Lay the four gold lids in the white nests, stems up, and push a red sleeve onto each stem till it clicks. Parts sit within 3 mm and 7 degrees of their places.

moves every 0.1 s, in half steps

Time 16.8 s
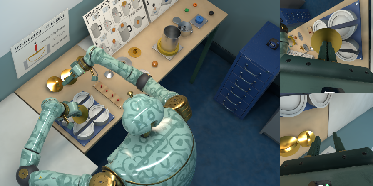C557 R461904518438572469465439429036e560899525 L484906477548582531418555482002e439878390

R472524545518544471500 L517522485478520546500
R474528546518544471500 L518520483478522546500
R476534548518542471500 L515524485478522546500
R476536548518542471500 L515530485478522546500
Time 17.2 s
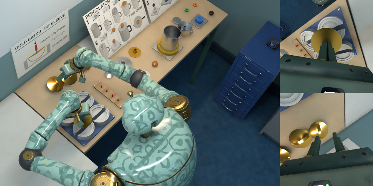C557 R455911529450586498432459439036e551892525 L488912473520598510403520491002e442866403

R479532541518538475500 L513530486481520541500
R486522530514528481500 L508524489486514530500
R492512517509518488500 L506516493490508518500
R497504505
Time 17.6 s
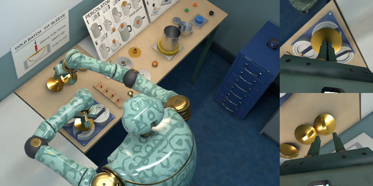C557 R452916534462592513418473450036e542886521 L489917472500600499400500499002e446860413

R500500502502502498500
hold
R500498498
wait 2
R501498496
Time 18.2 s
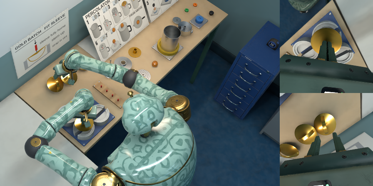C557 R452916534463592514418474450036e542886520 L489917472500600500400500499002e446860413

hold
hold
hold
R498514500500498500500 L501506496502502502500
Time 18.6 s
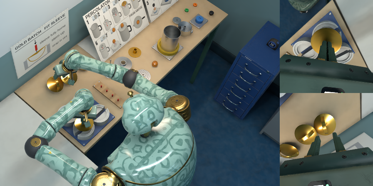C557 R452916534462592514418474449036e542886520 L489917472500600500400500499002e446860413

R496530499500498498500 L501514494
R492544498500496498500 L501526496
R490550500502496498500 L500534498
R489544502 L500534500
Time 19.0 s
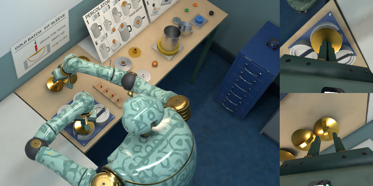C557 R450926534464592514419476447036e541889518 L489923471500600500400500500002e446864413

R489532502 L500530500
R491520502 L500522500
R496514501 L500514498
L500506498
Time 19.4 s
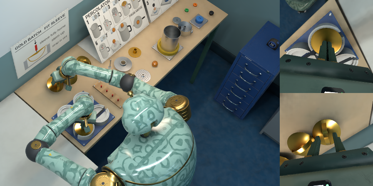C557 R449931535464592514419476447036e539890516 L489928471500600500400500500002e446867412

hold
hold
hold
R500498500500500500464 L500500500502500502522
hold
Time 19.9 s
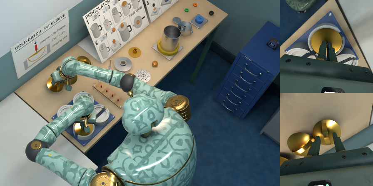C557 R449931535464592514419476447025e540890516 L489928471499600500400499500020e446868412

L502500498500500500500
hold
R500486498499496504500 L502486500
R498462498498490510500 L500460500e498478500
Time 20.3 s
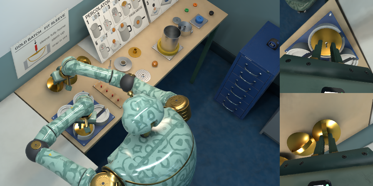C557 R448930535463592513419475446012e540890517 L489927471499600500400499500024e446867413

R499450496499486516500 L498450500503498495500
R500454492498484518500 L494460501509494488500
R503460484495478523500 L487468501516490475500
R508454473495470532500 L483468505520486461500
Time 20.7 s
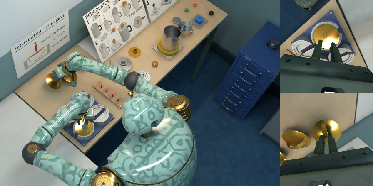C557 R448920533449586505431463437012e546891521 L487918471509599507401510496024e443865406

R516452461494466538500 L480466506526484456500
R527458450494464540500 L478468506526482454500
R532466443496462540500 L478470506526482454500
R535468442496462540500 L476470505528482453500
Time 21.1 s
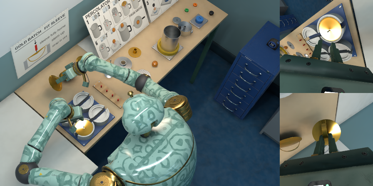C557 R453911523428568486463445425012e560901524 L483911473539588528411543488024e439875390

R535466442494462540500 L476470505528482453500
R535464440494462540500 L474468505528482455500
R537466440494462540500 L474466507528482455500
R537466440494462540500 L474466507526484452500
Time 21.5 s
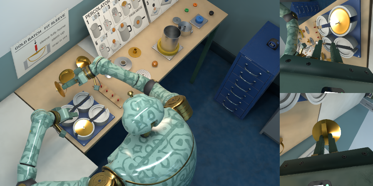C557 R461904510418543462503437422012e571909523 L477904474560562551432573490024e440885376

R539466441494462540500 L472466504526484452500
R541466441494462540500 L471466504528482453500
R541466441494462540500e509534465 L469464504528482453500
R543464442494462540500e500532463 L469464504528482453500
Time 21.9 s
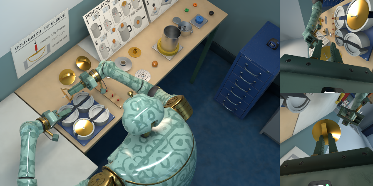C557 R470896498423518438542440431012e576917517 L471896475568528568463593500024e445895368

R537468449495468536500e498524471 L471470504525484458500
R529476459496474528500 L477476503519488467500
R520486474496482518500 L487484501513492478500
R508494489498492508500
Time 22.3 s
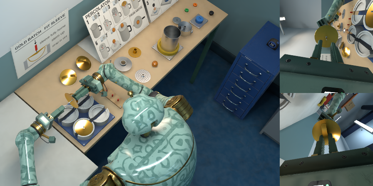C557 R476891489435501424565450443012e575920512 L465891476565501576485598511024e449903366

L500498500
hold
hold
hold
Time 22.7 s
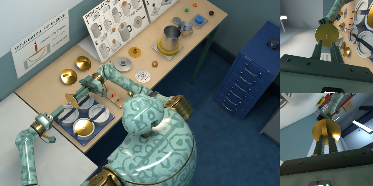C557 R476891489435500424566450444012e575920512 L465891476564500577486598511024e450904366

hold
hold
L516500513
L529502529
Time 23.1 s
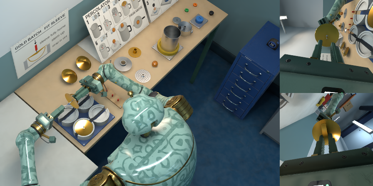C557 R476891489435500424566450444012e575920512 L466891477564500577486598511024e450904367

L537502536
L537502538498498500500
L528500530
L517498518
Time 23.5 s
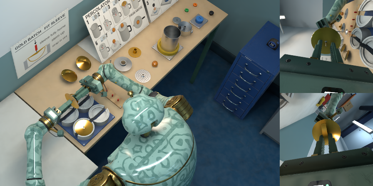C557 R476891489435500424566450444012e575920512 L473892485564500577487599511024e451906373

L509500508
hold
hold
hold
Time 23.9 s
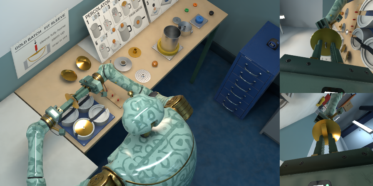C557 R476891489435500424566450444012e575920512 L474892486564501577486599510024e451906374

hold
L500498498500500500476
hold
hold
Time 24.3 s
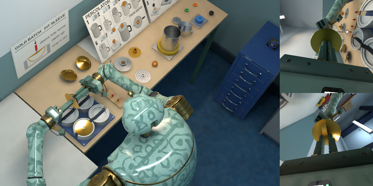C557 R476891489435500424566450444012e575920512 L474892486564501577487599510003e451906374

hold
hold
hold
R502498498500500500524
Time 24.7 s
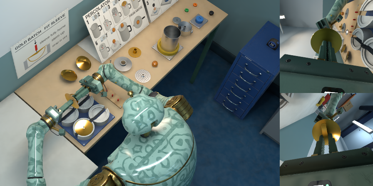C557 R476891489435500424566450444012e575920512 L474892486564500577487599511002e451906374

hold
hold
hold
R505500505 L498500498500500502500
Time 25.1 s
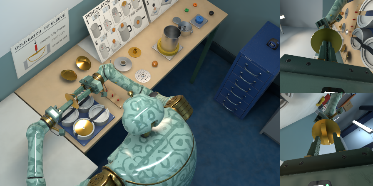C557 R477891489435500424566450444036e575920512 L474892486564501577486599510002e451906374

R520500521 L492500490497502505500
R526502534504500499500 L495502487494504511500
R515506534515500495500 L507506495488504516500
R500512537528500492500 L522512505485506521500
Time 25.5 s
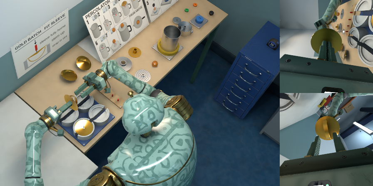C557 R480892495435505424565452441036e579918516 L474893485565509575479598506002e448902373

R494520548542498486500 L535520509477510530500
R494526558550498484500 L543526509471514539500
R495526562555500483500 L545526509471514543500
R495528564555500483500 L543526509471512543500
